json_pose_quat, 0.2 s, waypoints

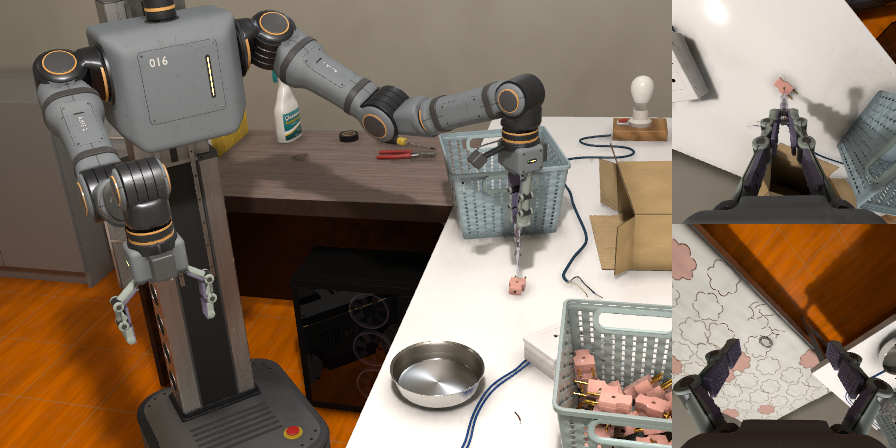R 641 -216 190, 0 0 -100, 0 100 0, 106. L 592 461 156, 0 0 -100, -99 12 0, 11. Camera 1676 -406 806, -82 38 -42, 45 89 -9
{"right": {"position": [0.641, -0.216, 0.190], "rotation": [0.001, 0.000, -1.000, 0.001], "gripper": 0.106}, "left": {"position": [0.592, 0.461, 0.156], "rotation": [0.001, 0.664, -0.748, -0.001], "gripper": 0.011}}

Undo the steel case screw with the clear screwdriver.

{"right": {"position": [0.642, -0.215, 0.190], "rotation": [0.000, 0.000, -1.000, 0.000]}, "left": {"position": [0.595, 0.458, 0.156], "rotation": [0.001, 0.205, -0.979, -0.001], "gripper": 0.002}}
